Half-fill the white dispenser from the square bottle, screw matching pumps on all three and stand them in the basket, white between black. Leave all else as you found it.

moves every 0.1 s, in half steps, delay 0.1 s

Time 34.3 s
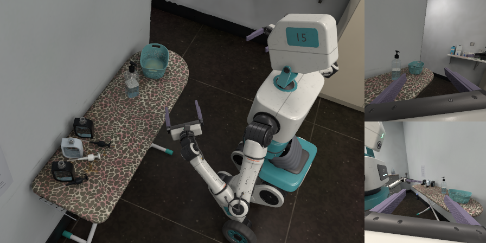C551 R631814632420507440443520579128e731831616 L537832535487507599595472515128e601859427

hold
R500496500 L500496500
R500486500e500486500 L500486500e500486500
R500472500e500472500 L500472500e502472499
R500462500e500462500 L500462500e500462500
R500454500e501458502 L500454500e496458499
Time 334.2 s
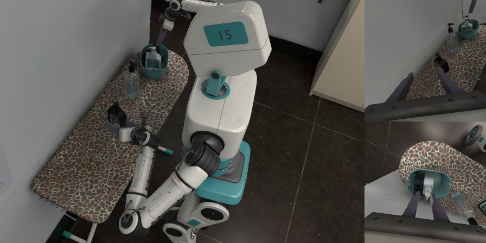C551 R507832637472596506490503401036e595753607 L469824496447552567584530544080e497805379

R499492380498516501523
R493494380499516503500e513480494
R486496380499514503512
R479496383499514503500
R475500384499516503500
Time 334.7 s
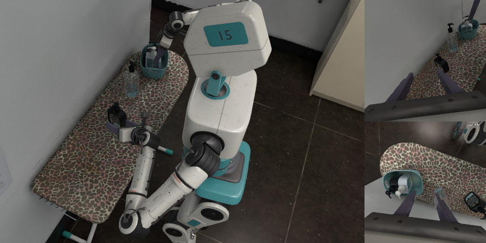C551 R505830604471595510475503403060e597750606 L469824496446552567584530544080e497805379

R469502384499516503500
R461504387499516503500
R454504391499516504500e400638492
R448506393499516504500e381624473
R445508394501516502500e369608456
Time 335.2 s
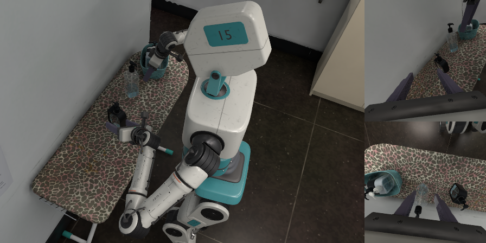C551 R493831572470594515460502408060e573783606 L469823496446552567584530544080e497805379

R441512396501514502500e368584442
R436514399499514504500e375542444
R433514403499514504500e379502451
R436512412501512504500e389478454
R440512423499510503500e409480451
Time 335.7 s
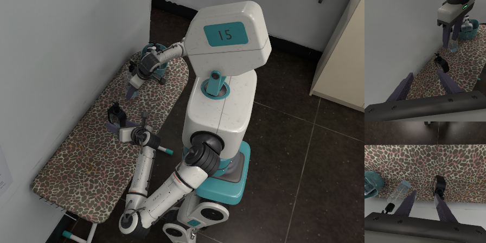C551 R478834548470593520449502414060e545793593 L469824496446552566584530544080e497805379

R453512444499508503500e441496457
R470508462499506503500
R487504481
R496502495
hold
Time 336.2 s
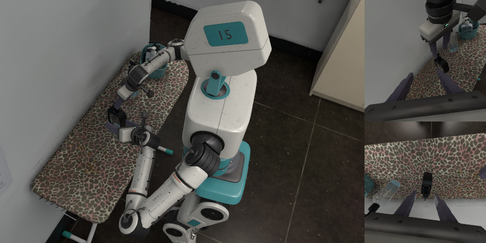C551 R469836536470593522443501418060e529792583 L469824496446552567584530544080e497805379

hold
hold
hold
hold
hold
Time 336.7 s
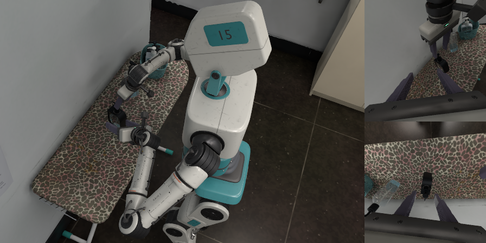C551 R469836536469593521444500417060e529792583 L469824496447552567584530544080e497805379

hold
hold
hold
hold
hold
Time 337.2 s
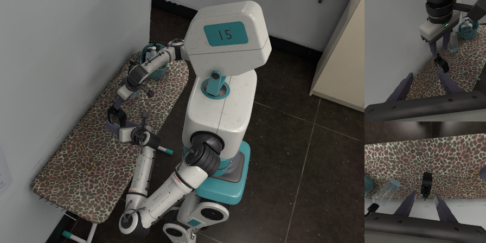C551 R469836536469593521444500417060e529792583 L469824496447552567584530544080e497805378

hold
hold
hold
hold
hold
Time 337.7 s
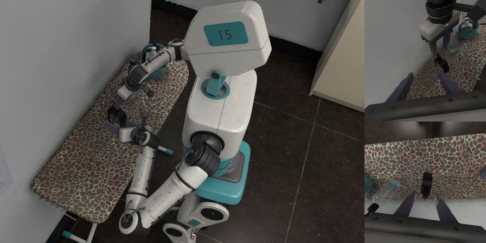C551 R469836536469593521444500417060e529792583 L469824496447552567584530544080e497805379

hold
hold
hold
hold
hold
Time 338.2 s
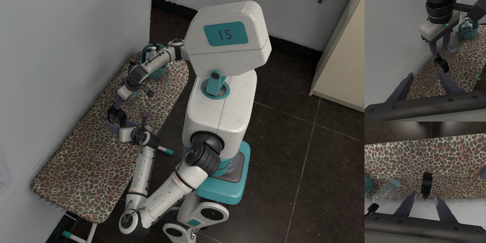C551 R469836536469593521444500417060e529792583 L469824496447552567584530544080e497805379

hold
hold
hold
hold
hold
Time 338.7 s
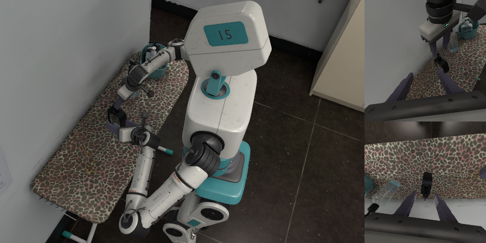C551 R469836536469593521444500417060e529792583 L469824496447552567584530544080e497805379

hold
hold
hold
hold
R494514502
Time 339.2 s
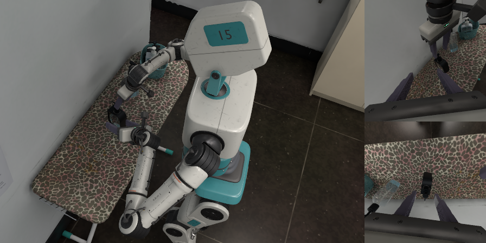C551 R469836536469593521444500417060e529792583 L469824496447552567584530544080e497805379

R489528506
R484538510
R480544511
R480546511
R482544510
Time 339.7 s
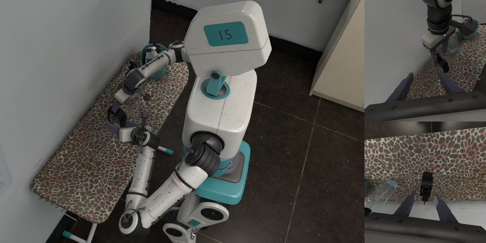C551 R464847539470593521444501417060e531795582 L469824496447552567584530544080e497805379

R484538508
R489530506
R493516504
hold
hold
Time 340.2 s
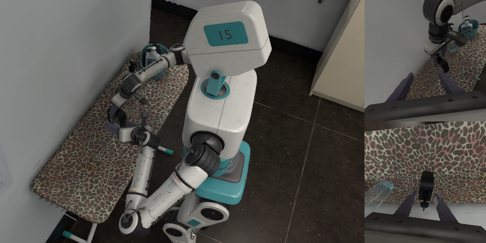C551 R461854540469593521444501417060e532797582 L469824496447552567584530544080e497805379

R502500499500500500460
R502500499500500500460
R500500500500500500460
hold
R500500500500500500461
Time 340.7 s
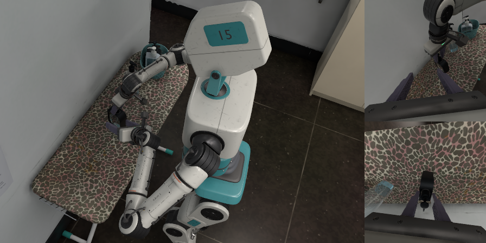C551 R461854540469593521444501417030e532797582 L469824496447552567584530544080e497805379

hold
R500496500
R501480497
R501458497
R503432497e486470507
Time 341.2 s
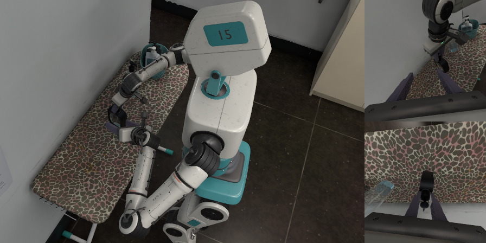C551 R462851540470593521444501417029e532797582 L469824496447552567584530544080e497805379

R505414496e481464507
R506408498e479460505
R508408499e480442515
R522414514500498500500e495418535
R540424531500494500500e522414552
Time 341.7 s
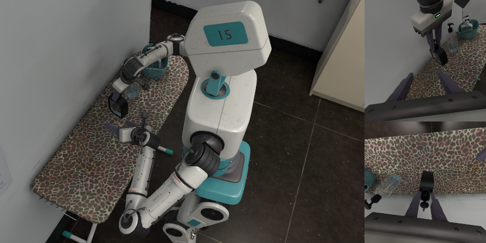C551 R464827540469593521444500417029e527786584 L469824496447552567584530544080e497805379

R557446550499490498500e555440561
R568464563499486498500e581466563
R572474573499484498500e602478564
R567478578499486498500e612476556
R564480582499486498500
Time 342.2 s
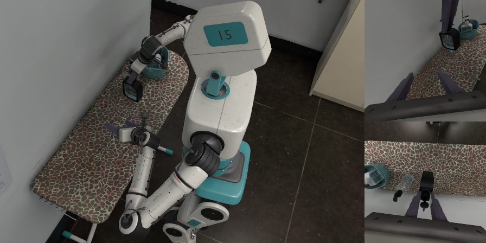C551 R483814558467593516455500410029e551769604 L469824496447552567585530544080e497805378

R558480584501484497500
R553482587502482499500
R546482592500482500500
R541486596500484500500
R534488598502484499500
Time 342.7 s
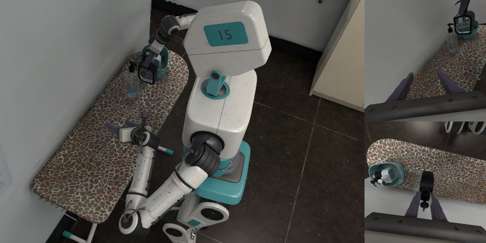C551 R496810580465593511470500405029e580762609 L469824496447552567585530544080e497805378

R526490601502484499500
R518492602503482501500
R510496604503482501500
R504498604502484499500
R497502602503484501500
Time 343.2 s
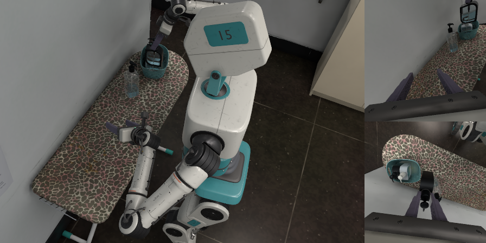C551 R501808612464593505487500401029e600755606 L469824496447552567584530544080e497805378

R493510596503484501500
R495534572503488501500
R495554542503492501500
R498554518
R501542504
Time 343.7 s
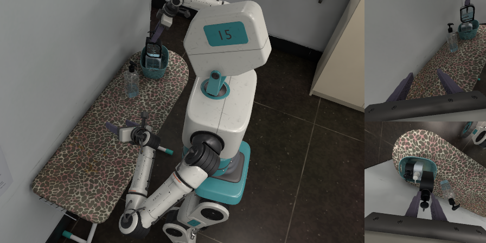C551 R499817628462593502497500400029e597756607 L469824496447552567584530544080e497805379

R502522499
hold
R499498498
hold
hold
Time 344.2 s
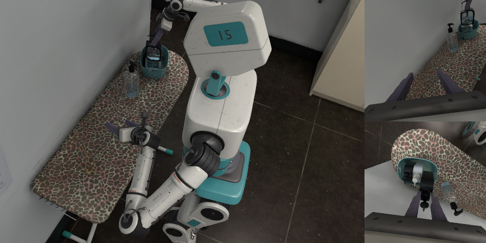C551 R499821628463593502497501400029e597756607 L469824496447552567584530544080e497805379

hold
hold
hold
hold
hold
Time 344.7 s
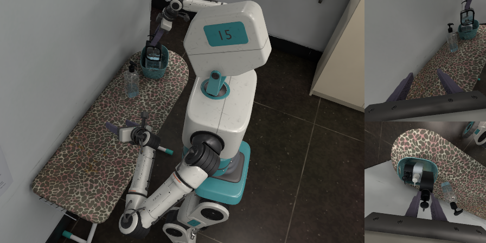C551 R499821628463593502497501400029e597756607 L469824496447552567584530544080e497805379

hold
hold
hold
hold
hold
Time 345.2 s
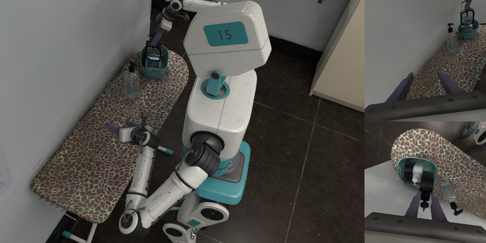C551 R499821628463593502497501400029e597756607 L469824496447552567584530544080e497805379

hold
hold
hold
hold
hold
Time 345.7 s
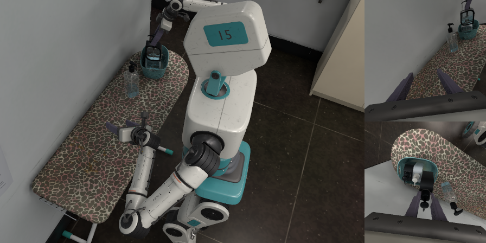C551 R499821628463593502497501400029e597756607 L469824496447552567584530544080e497805379

hold
hold
hold
hold
hold
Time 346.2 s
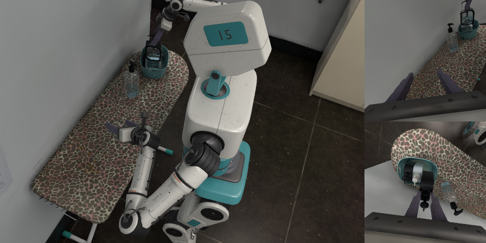C551 R499821628463593502497501400029e597756607 L469824496447552567584530544080e497805379

hold
hold
hold
hold
hold
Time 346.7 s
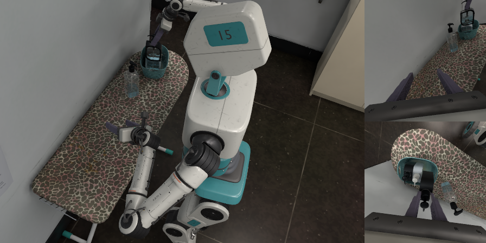C551 R499821628463593502497501400029e597756607 L469824496447552567584530544080e497805379

hold
hold
hold
hold
hold
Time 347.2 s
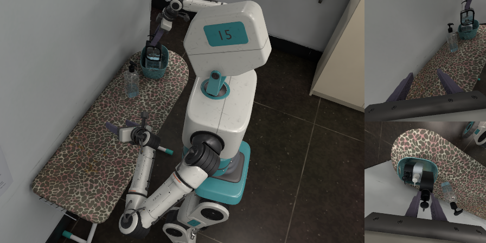C551 R499821628463593502497501400029e597756607 L469824496447552567584530544080e497805379

hold
R499514498
R499534498
R499550498500498500500
R500558500
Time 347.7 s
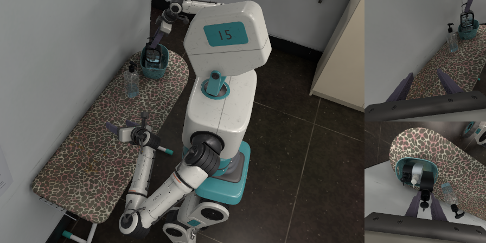C551 R499826628463593502497501400029e597756607 L469824496447552567584530544080e497805379

R500556500
R501550502
R501544502
R501540502
R501534504
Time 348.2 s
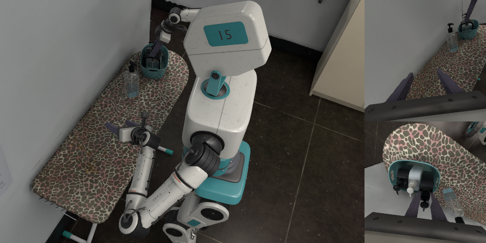C551 R499841628462593502498501400029e594758608 L469824496447552567584530544080e497805379

R501528504
R501526502
R501526502
R501522502
R501518502
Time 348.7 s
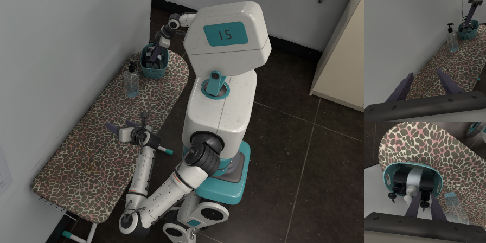C551 R499850629462593502498501400029e592761608 L469824496447552567584530544080e497805379

R501516502
R500514500500498500510
R500508500500498500507
hold
hold
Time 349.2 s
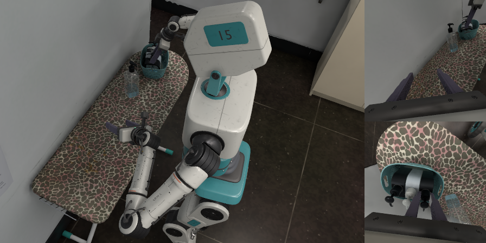C551 R499853629462593501498501400029e591762608 L469823496447552567584530544080e497805379

hold
hold
R502496499
R508482499
R515462499
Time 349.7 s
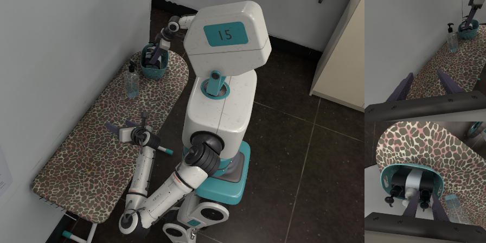C551 R500851629463593501498501400036e592761608 L469824496447552567584530544080e497805379

R521444499
R527432497500500500512
R529428498
R527424499500500500540e536478488
R525418498500500500540e538486487
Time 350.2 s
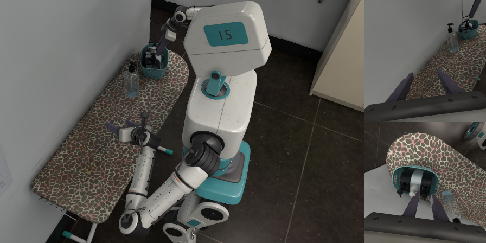C551 R507833629462593502498501400036e602753605 L469824496447552567584530544080e497805379

R525416498500500500540e533488486
R521432499500500500540e522488490
R515456499497500499525e513492494
R504476501
hold
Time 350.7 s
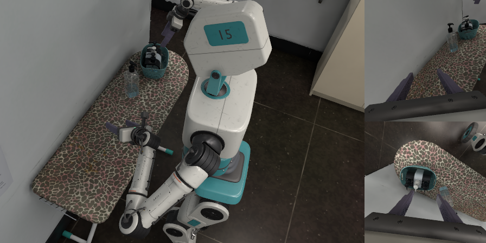C551 R512817629462593502498501400086e608751603 L469824496447552567584530544080e497805378

hold
hold
hold
hold
hold
